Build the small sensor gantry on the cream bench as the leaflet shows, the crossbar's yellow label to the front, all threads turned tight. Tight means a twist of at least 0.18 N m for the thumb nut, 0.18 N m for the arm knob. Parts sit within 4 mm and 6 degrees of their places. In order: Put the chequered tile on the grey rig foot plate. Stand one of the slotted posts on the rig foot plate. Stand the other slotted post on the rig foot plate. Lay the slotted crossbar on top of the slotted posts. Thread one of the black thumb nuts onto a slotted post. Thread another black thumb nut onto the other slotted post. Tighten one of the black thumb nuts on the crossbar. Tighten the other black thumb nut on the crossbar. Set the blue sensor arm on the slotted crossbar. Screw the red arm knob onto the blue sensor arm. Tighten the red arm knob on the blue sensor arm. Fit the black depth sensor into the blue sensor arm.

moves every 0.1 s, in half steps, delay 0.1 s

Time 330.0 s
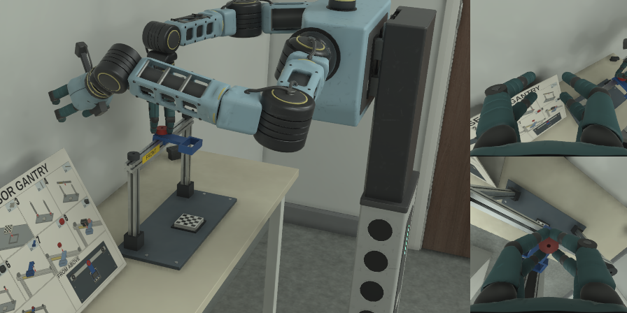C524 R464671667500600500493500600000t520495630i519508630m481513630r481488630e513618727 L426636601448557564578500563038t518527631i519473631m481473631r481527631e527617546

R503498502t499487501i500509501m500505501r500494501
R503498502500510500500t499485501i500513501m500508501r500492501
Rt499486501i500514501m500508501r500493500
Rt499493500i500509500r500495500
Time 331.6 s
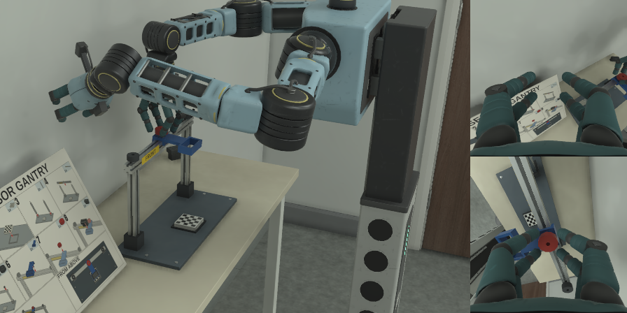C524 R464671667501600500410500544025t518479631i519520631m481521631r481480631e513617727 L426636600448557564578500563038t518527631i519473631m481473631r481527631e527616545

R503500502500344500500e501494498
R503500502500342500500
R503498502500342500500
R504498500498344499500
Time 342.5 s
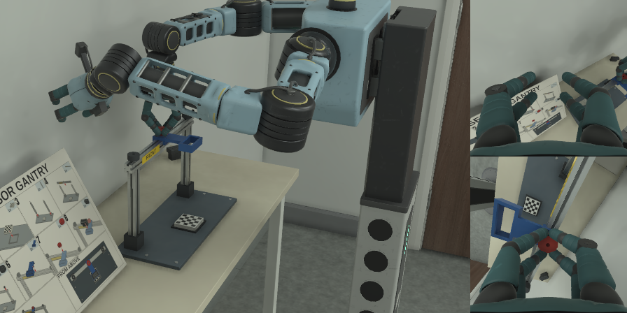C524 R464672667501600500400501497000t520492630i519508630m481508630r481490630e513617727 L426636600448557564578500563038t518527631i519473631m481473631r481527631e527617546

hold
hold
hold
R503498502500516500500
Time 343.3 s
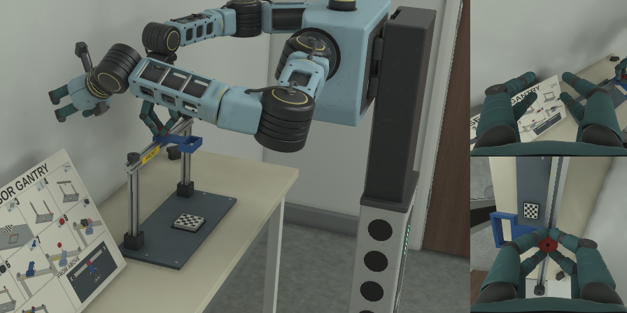C524 R464672667501600500403501526000t520492630i519508630m481507630r481490630e513617727 L426636600448557564578500563038t518527631i519473631m481473631r481527631e527617546

R504498505502594501500
R503498502499578502500
R503498502499550502500
hold
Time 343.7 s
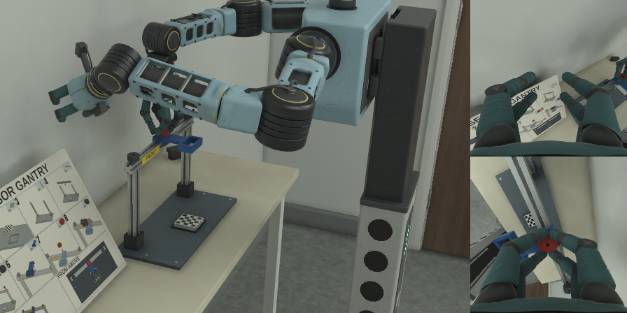C524 R464672667500600500428500570000t520492630i519508630m481507630r481490630e513617727 L426636600448557564578500563038t518527631i519473631m481473631r481527631e528616545

hold
hold
hold
R503496502500506500500
R503496502500530500500
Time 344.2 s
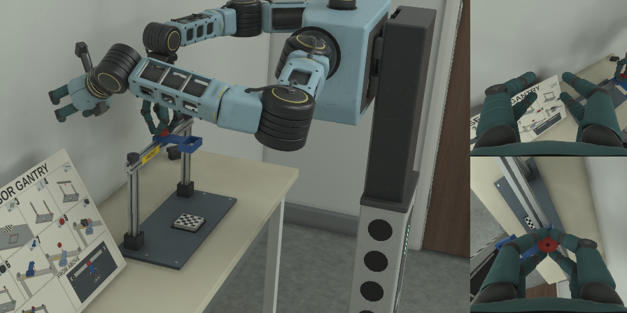C524 R464672667500600500431500572000t520492630i519508630m481507630r481490630e513617727 L426636600448557564578500563038t518527631i519473631m481473631r481527631e528616545

R503498502500558500500
R503498502500580500500
R503496502500590500500e500500496
R503496502500594500500
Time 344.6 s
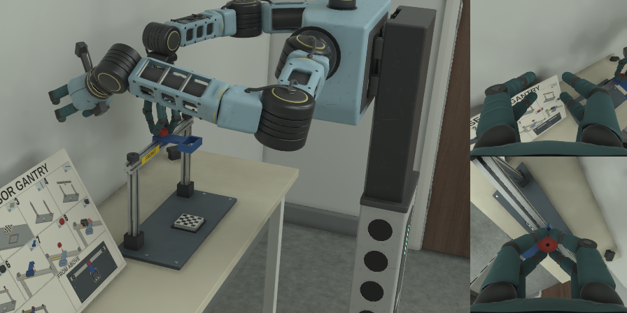C524 R464672667500600500451500587000t520492630i519508630m481507630r481491630e513618727 L426636601448557564578500563038t518527631i519473631m481473631r481527631e528616546

R503496502500590500500
R503496502500566500500
hold
hold
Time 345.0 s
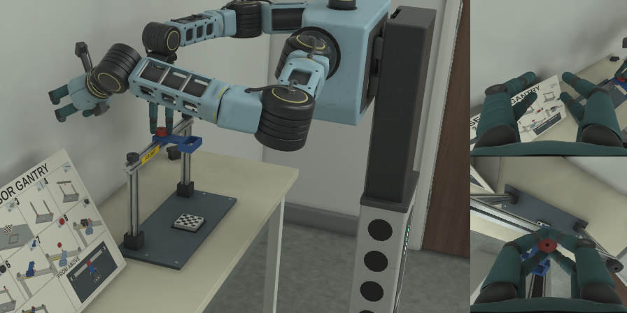C524 R464672667501600500497500600000t520497628i519505629m481507630r481491630e513618727 L426636601448557564578500563038t518527631i519473631m481473631r481527631e528616546

hold
hold
hold
R504498500500512500500t498508496i500482489m500479488
R504498500500528500500
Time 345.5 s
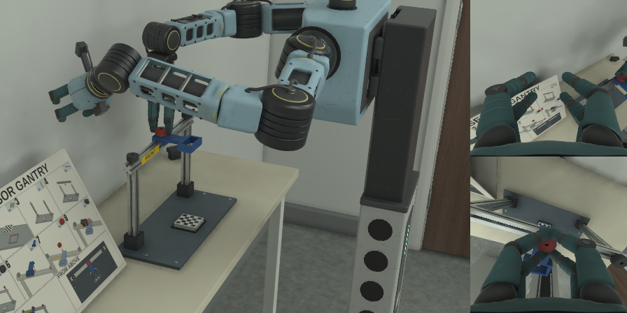C524 R464672667501600500503500600000t520497628i519507630m481506630r481491630e513618727 L426636601448557564578500563038t518527631i519473631m481473631r481527631e528616546

R503498499500544500500e500496496
R502498501500552500500
R502498501500546500500
R503498502500532500500
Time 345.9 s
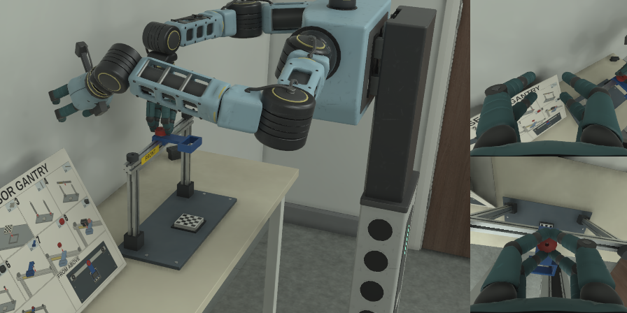C524 R464672667500600500522500598000t521497628i519507630m481506630r481492630e513618727 L426636601448557564578500563038t518527631i519473631m481473631r481527631e528616545

hold
hold
hold
hold
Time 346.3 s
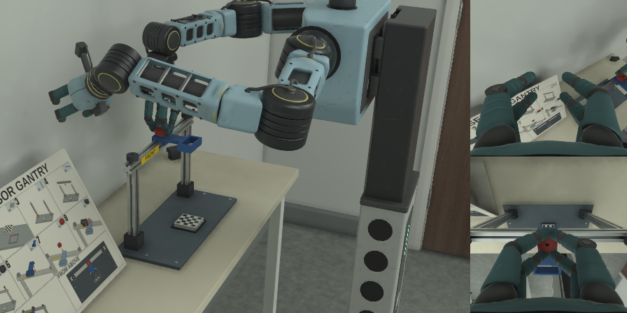C524 R464672667501600500534500594000t521496628i519507630m481506630r481492630e513618727 L426636600448557564578500563038t518527631i519473631m481473631r481527631e528616545

Ri500482490m500481489r500519490
Rt498503498i500489494m500488493r500512494
Rt498492501i500502499m500503499r500498499
Rt498484503i500512501m500513501r500488501
Rt498483503i500514501m500515501r500487501
Rt498483503i500514501m500514501r500487501
Rt498489501i500506500m500507500r500488501
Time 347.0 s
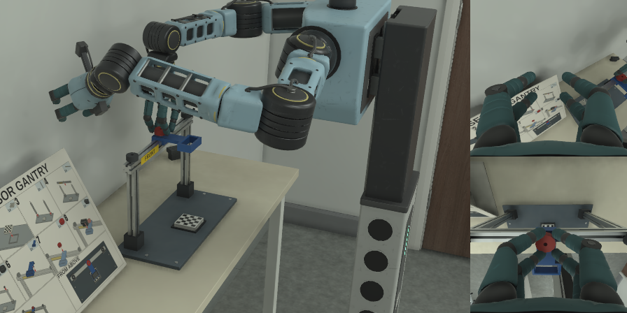C524 R465672668501600500535500594014t520485630i519515630m481515631r481486630e513618727 L426636601448557564578500563038t518527631i519473631m481473631r481527631e528616546

Rt499498500i500502500m500502500r500496500
Rt500503500i500499500r500501500
R503498502t500504500m500499500r500503500
hold
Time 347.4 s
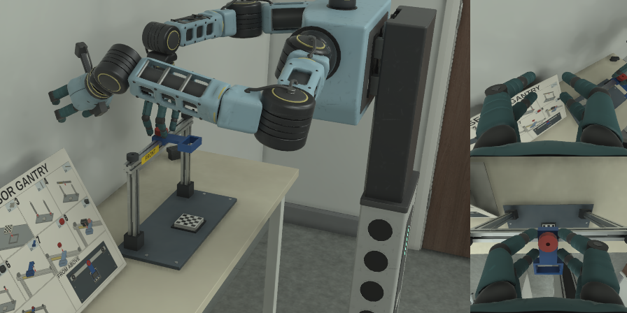C524 R464672667501600500535500594027t519478631i519521631m481521631r481477631e513618727 L426636600448557564578500563038t518527631i519473631m481473631r481527631e528616545

hold
hold
hold
R503492502t500494500i500506500m500506500r500494500
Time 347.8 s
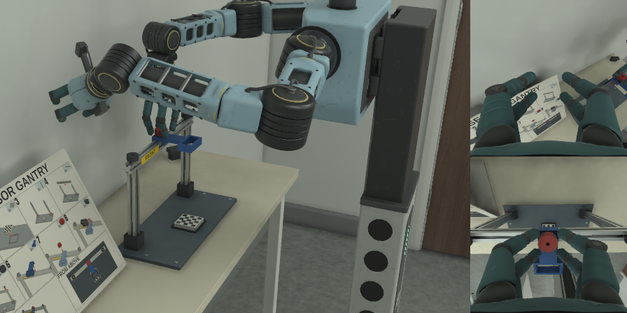C524 R464672667501600500535500594025t519479631i519521631m481521631r481479631e513618727 L426636600448557564578500563038t518527631i519473631m481473631r481527631e528616545

R503470502
R504444505
R506422515502498501500t500498500
R510412531502494501500
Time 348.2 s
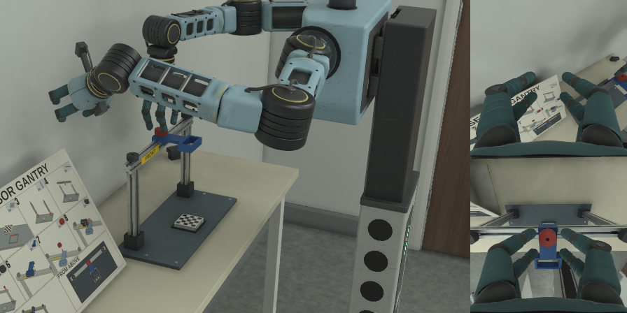C524 R464666667500600500535500594036t519474631i519526631m481526631r481474631e513616727 L426636601448557564578500563038t518527631i519473631m481473631r481527631e528616545

R515420559503488502500e505460549
R521436590503480502500e512468578
R524462621505472503500e522482604
R527490645507466504500e535500622
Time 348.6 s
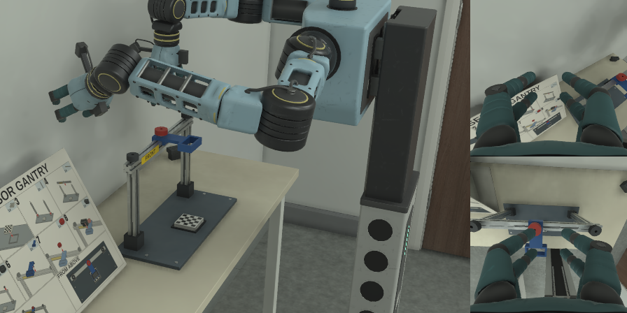C524 R466654677499600502528499596037t519473631i519527631m481527631r481473631e513610735 L426636600448557564578500563038t518527631i519473631m481473631r481527631e528616546

R527518657507462504500e545510625
R526540659509460505500
R522558654509460505500
R519570650509460505500
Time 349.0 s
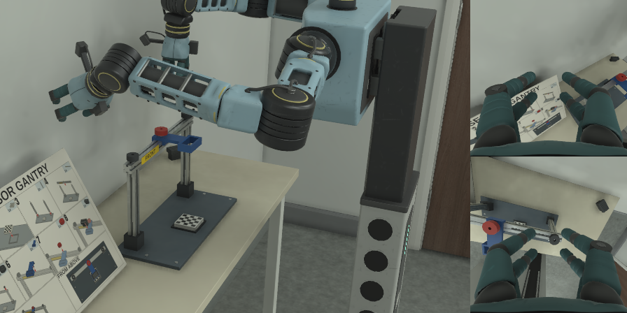C524 R470657702495600505507496600037t519473631i519527631m481527631r481473631e520611755 L426636601448557564578500563038t518527631i519473631m481473631r481527631e527616545

R515582646509462505500
R514588640509462505500
R511596637509462505500e571530567
R508602630508462507500
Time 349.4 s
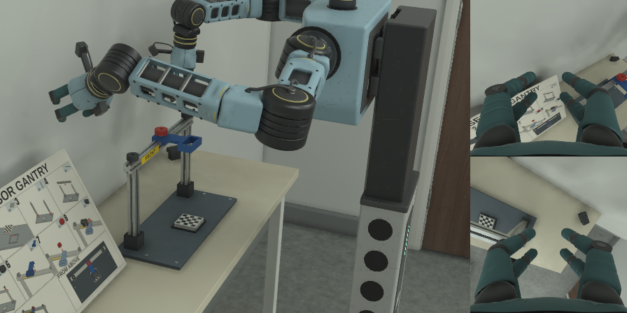C524 R471672728490599508483491598037t519473631i519527631m481527631r481473631e535618774 L426636601448557564578500563038t518527631i519473631m481473631r481527631e528616545

R505608626508462507500
R504612621508464507500
R499618616508464507500
R497622613506466506500
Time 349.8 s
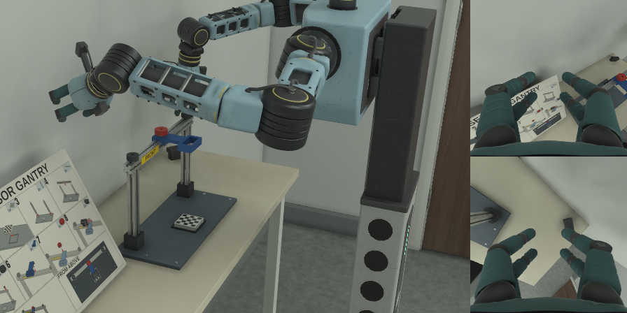C524 R471688746486599509466487593037t519473631i519527631m481527631r481473631e543622780 L426636601448557564578500563038t518527631i519473631m481473631r481527631e527616545

R495622605505468507500e527534508
R493618595505470507500
R494602577505474507500
R493582558504480505500
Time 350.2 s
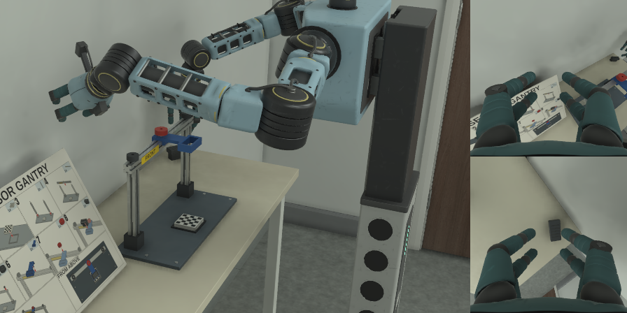C524 R470710764481598508449483584037t519473631i519527631m481527631r481473631e549629782 L426636601448557564578500563038t518527631i519473631m481473631r481527631e528616546

R496552537503488504500
R497526517
hold
hold
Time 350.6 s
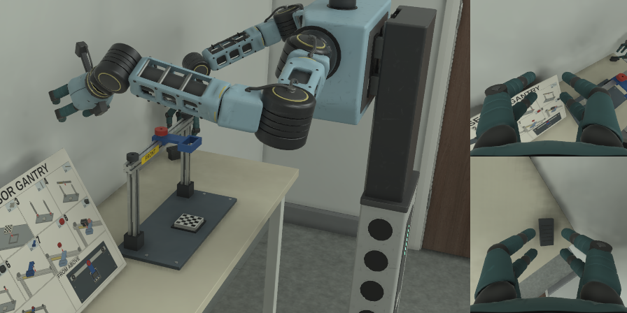C524 R469717768479598508444482581037t519473631i519527631m481527631r481473631e549632781 L426636601448557564578500563038t518527631i519473631m481473631r481527631e528616545

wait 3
R500500500
R499500497
hold
hold
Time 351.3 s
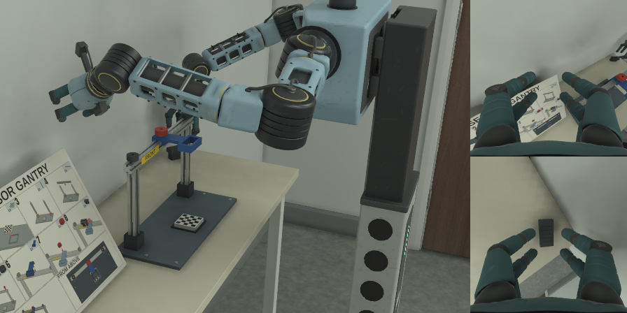C524 R469717768479597508445481581037t519473631i519527631m481527631r481473631e549632781 L426636601448557564578500563038t518527631i519473631m481473631r481527631e528616546

hold
hold
R499512502
R497528501
R497542501
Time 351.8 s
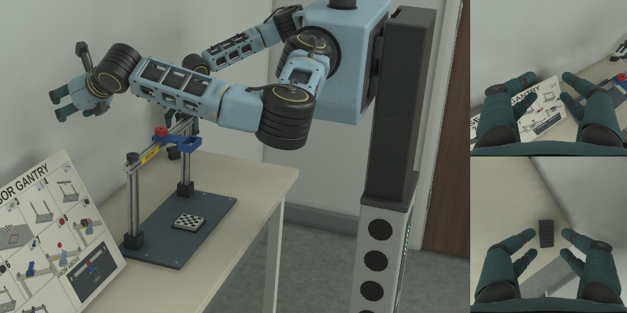C524 R468718768479597508445481581037t519473631i519527631m481527631r481473631e548633781 L426636601448557564578500563038t518527631i519473631m481473631r481527631e528616546

R497548501
R499544502
R499536502
R501524503
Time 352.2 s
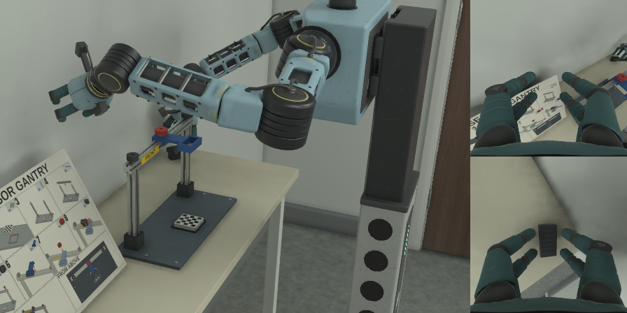C524 R468726768479597508445481581037t519473631i519527631m481527631r481473631e546637777 L426636601448557564578500563038t518527631i519473631m481473631r481527631e528616546

hold
hold
Rt500505500i500496500m500495500r500505500
R503500499
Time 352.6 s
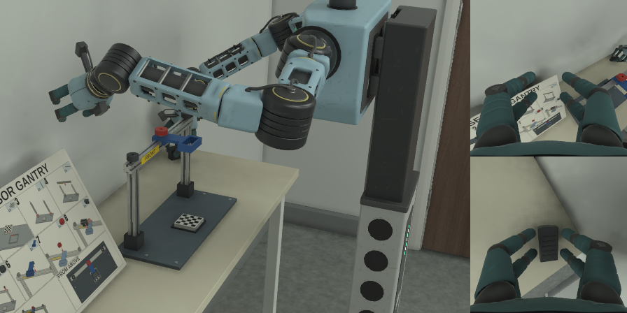C524 R467727768479597508445481581037t519473631i519527631m481527631r481473631e546638777 L426636601448557564578500563038t518527631i519473631m481473631r481527631e528616545

Rt500505500i500496500r500505500
Rt500505500i500496500m500496500r500505500
Rt500505500i500499500m500501500r500505500
Rt500512496i500482494m500482494r500518494
Rt500523488i500464481m500464481r500535481
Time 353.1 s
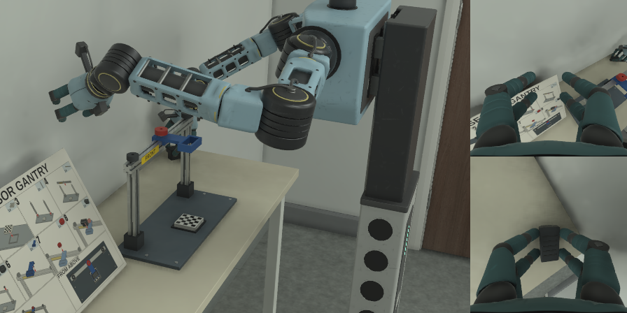C524 R467727768479597508445481581027t519480632i519524631m481523631r481479631e546638777 L426636601448557564578500563038t518527631i519473631m481473631r481527631e528616546

Rt500531482i500453468m500453468r500544469
Rt500529483i500455470m500455470r500543470
Rt500529484i500455470m500455469r500543470
hold
hold
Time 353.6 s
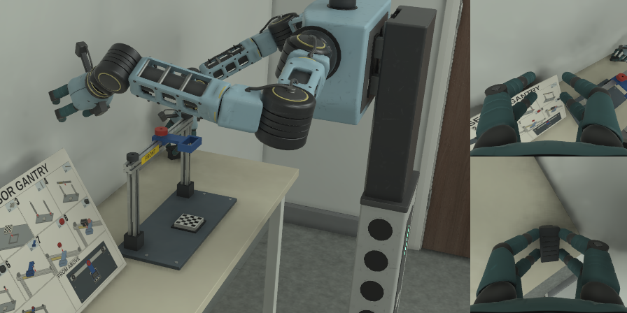C524 R467728768479597508445481581023t519482630i519521630m481521630r481481631e546638777 L426636601448557564578500563038t518527631i519473631m481473631r481527631e528616546

R502474501
R503448499
R509424489e513458526
R517408477
R527390460500496500500
